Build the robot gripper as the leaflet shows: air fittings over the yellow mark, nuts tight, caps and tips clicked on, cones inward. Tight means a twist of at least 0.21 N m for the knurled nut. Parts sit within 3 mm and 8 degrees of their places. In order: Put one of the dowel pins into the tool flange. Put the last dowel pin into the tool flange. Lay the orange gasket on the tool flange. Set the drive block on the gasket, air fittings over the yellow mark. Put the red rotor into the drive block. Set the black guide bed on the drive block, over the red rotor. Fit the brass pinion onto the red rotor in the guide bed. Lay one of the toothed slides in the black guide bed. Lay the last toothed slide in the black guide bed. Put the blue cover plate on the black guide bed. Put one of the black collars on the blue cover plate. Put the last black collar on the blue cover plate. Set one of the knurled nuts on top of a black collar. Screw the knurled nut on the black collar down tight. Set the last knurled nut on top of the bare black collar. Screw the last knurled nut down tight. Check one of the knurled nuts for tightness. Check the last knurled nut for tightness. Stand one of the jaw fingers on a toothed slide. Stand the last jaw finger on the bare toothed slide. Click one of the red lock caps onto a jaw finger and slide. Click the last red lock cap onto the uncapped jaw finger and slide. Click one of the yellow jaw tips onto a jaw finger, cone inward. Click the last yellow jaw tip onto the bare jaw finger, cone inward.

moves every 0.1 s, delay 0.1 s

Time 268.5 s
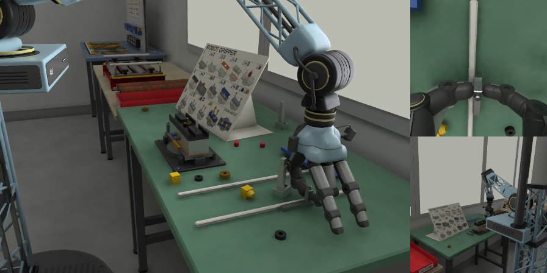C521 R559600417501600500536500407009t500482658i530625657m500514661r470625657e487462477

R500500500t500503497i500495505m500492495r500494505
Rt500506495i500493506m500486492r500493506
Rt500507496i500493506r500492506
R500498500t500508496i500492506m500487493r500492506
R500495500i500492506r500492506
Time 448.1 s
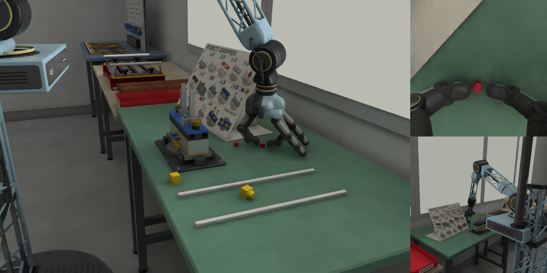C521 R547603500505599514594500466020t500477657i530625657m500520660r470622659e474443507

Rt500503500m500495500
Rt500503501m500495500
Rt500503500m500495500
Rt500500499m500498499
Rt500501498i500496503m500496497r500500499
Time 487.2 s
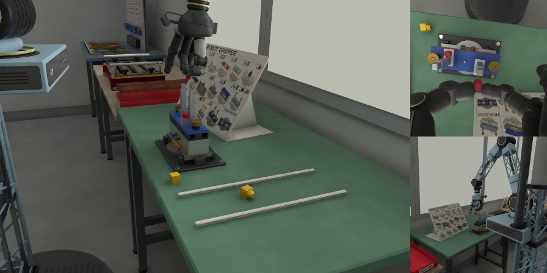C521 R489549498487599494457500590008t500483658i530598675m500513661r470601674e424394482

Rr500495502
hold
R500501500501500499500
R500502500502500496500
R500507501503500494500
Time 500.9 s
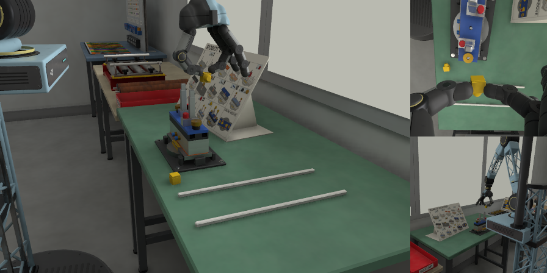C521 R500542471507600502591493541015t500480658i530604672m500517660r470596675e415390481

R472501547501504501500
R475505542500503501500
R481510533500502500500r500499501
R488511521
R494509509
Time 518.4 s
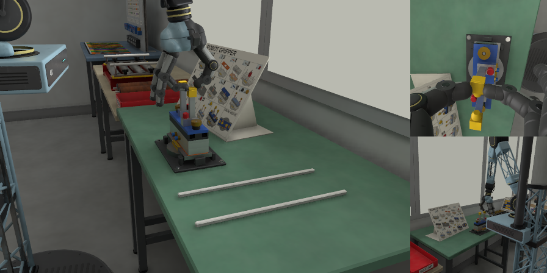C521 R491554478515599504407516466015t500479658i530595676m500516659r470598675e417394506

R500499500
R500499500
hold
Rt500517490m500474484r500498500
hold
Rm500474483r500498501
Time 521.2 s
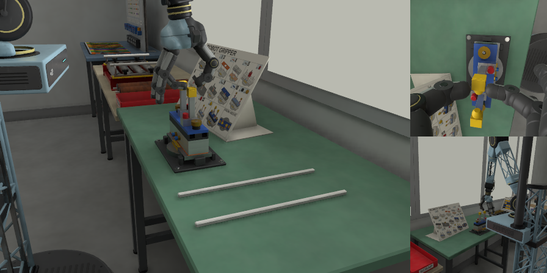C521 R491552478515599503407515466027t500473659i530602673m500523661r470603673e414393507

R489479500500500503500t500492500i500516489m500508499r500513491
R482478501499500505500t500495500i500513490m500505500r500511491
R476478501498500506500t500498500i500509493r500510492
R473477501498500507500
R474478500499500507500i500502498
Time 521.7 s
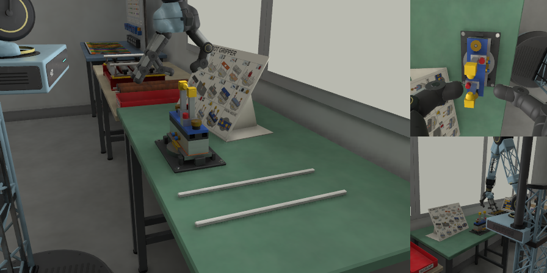C521 R484542478510600502407510465044t500465658i530622659m500532660r470619662e403389505

R477482500499500507500r500503497
R484489500499500505500i500501499
R491494500499500503500i500504497
R496498500r500503497
Ri500501498r500504496
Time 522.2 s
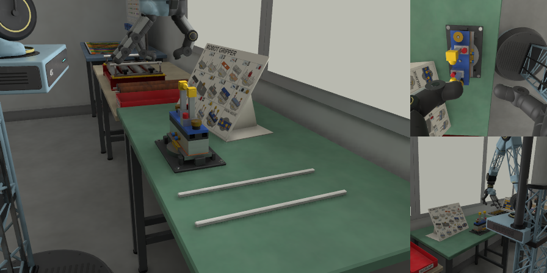C521 R474534478501600500406501465045t500465658i530624658m500533660r470621660e392385498

R499500500500500501500
hold
Ri500501500r500505496
Ri500500501
Ri500500501r500503498
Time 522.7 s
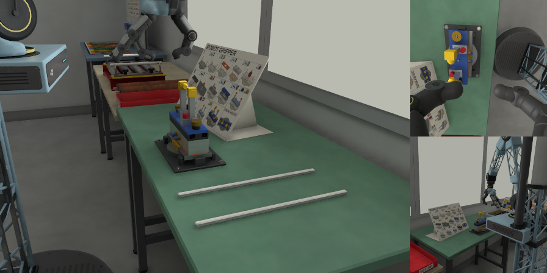C521 R474534478500600500406500465045t500465658i530626656m500533660r470624658e392385498

hold
hold
Ri500501499
hold
hold
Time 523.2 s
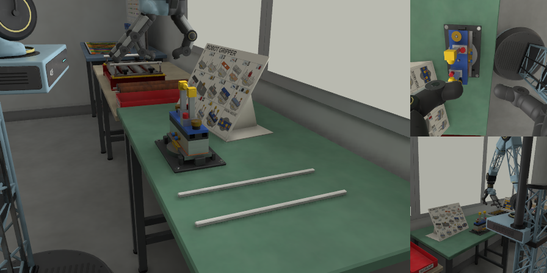C521 R474534478500600500406500465045t500465658i530623658m500533660r470624657e392385498

hold
hold
hold
hold
hold
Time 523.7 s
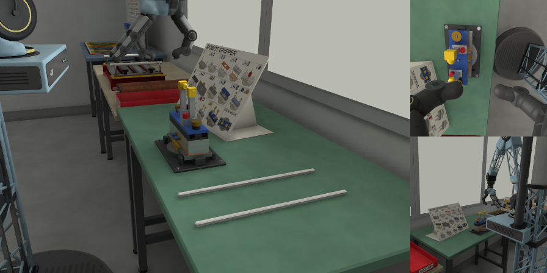C521 R474534478500600500406500465045t500465658i530623658m500533660r470624658e392385498

done
